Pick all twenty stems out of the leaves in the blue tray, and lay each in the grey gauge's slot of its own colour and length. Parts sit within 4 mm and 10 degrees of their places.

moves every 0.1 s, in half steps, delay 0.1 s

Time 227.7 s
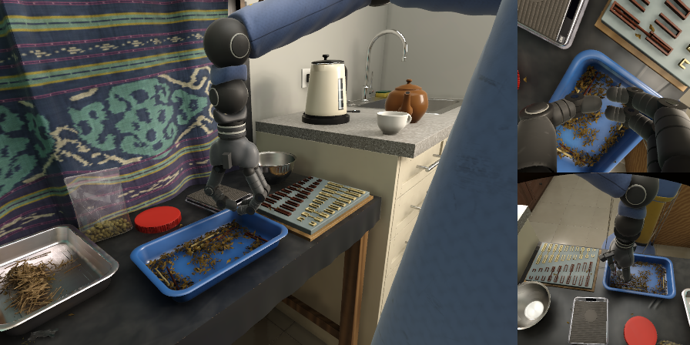C520 R484582404501600505595500469004t500486658i515512660m485513660e574456450

R417508399509560495500
R418508400509560495500e364518427
R423510404508556493500e371482409
R430508414507550495500e383450396
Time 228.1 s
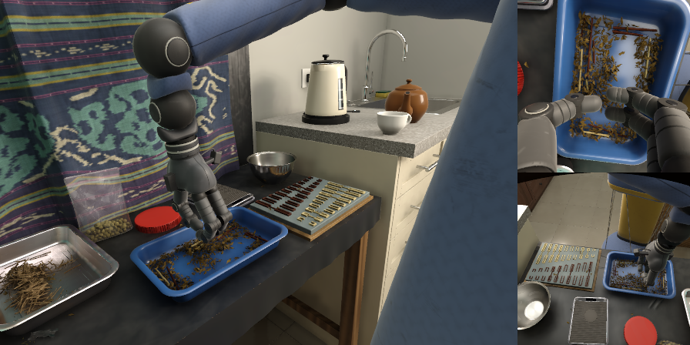C520 R466584383509599509572500431004t500486658i515512660m485513660e544459436

R447504435505538497500e417448412
R467502458502526497500e447464438
R485500480500512500500e478484473
Re497494495
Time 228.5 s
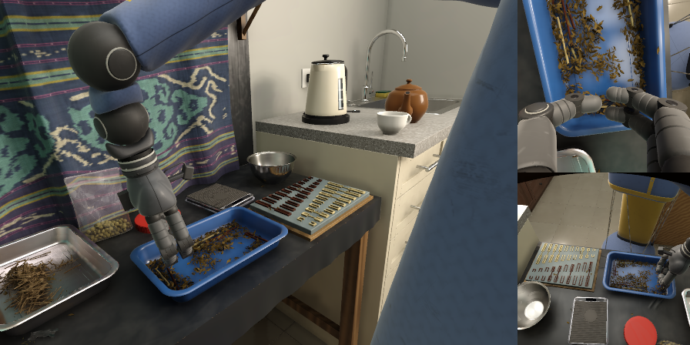C520 R457585371515598509553500415004t500486658i515512660m485513660e524450417

hold
R503498500500500500500
R501498498
hold
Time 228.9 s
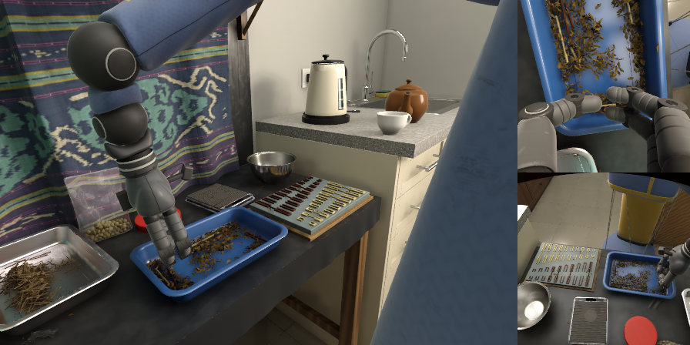C520 R456585371514599509553500415004t500486658i515512660m485513660e523449416

hold
hold
hold
hold
